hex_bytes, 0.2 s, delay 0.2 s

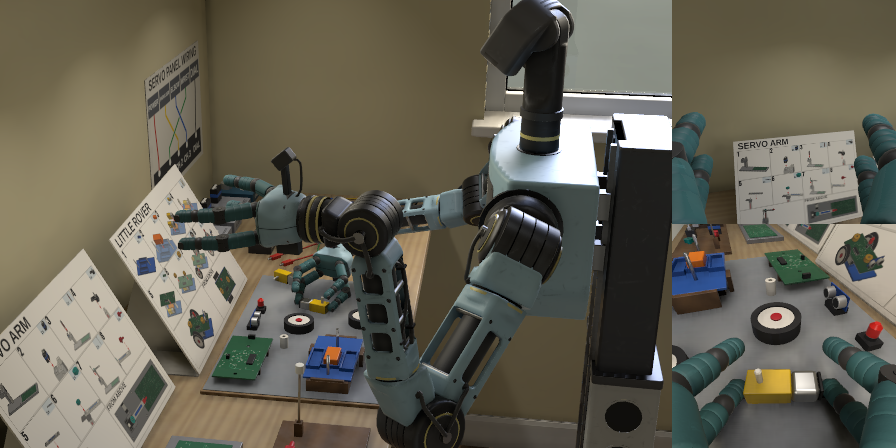R -42 940 1947, -39 40 -83, -90 0 43, 57, tips 19 -37 131, 19 36 131, -19 38 131, -19 -38 131. L -160 494 1277, -93 7 37, 37 -3 93, 112, tips 19 66 131, 19 -66 131, -19 -66 131, -19 66 131. Base. Camera 980, 0 37 93, 100 0 0

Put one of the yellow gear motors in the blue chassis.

80080080080080080081780072682B80094785180093D84B8006C284A800800800800800800000800800800800800800800800800800800800800800800
